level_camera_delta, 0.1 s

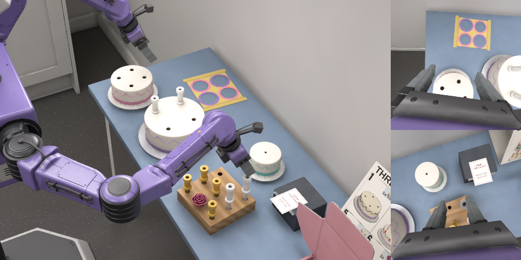R 151 1302 1223, 40 90 18, 40 0 -92, 46. L -157 1291 1765, 44 88 14, 31 0 -95, 94. Base. Camera 1474, 0 69 72, 100 -1 0

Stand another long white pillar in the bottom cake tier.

R513502483500501499500 L500500500
